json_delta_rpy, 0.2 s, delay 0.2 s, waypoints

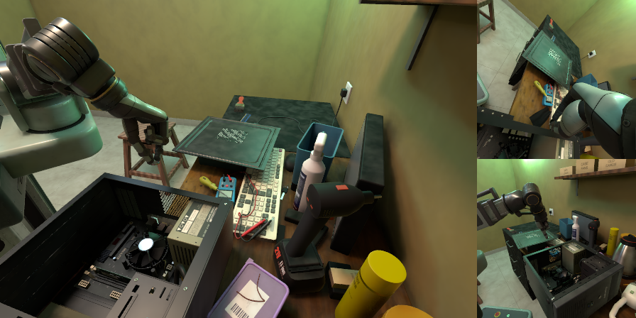R 223 -429 234, -6 -33 -94, 94 31 -17, 0, tips 15 39 124, 17 57 124, 7 45 63, -10 43 56. Camera 135 -865 523, 48 66 -58, 82 -58 2

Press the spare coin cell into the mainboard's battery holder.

{"arm": {"position": {"x": -92.4, "y": -23.4, "z": -6.1}, "rotation": {"roll": -2.0, "pitch": 5.3, "yaw": 25.4}, "grip": 0.01, "thumb": {"thumb_x": 1.7, "thumb_y": 11.1, "thumb_z": -3.9}, "index": {"index_x": 1.4, "index_y": -9.9, "index_z": -3.8}, "middle": {"middle_x": 0.0, "middle_y": 0.0, "middle_z": -0.1}, "ring": {"ring_x": 0.0, "ring_y": -0.4, "ring_z": 0.3}}}
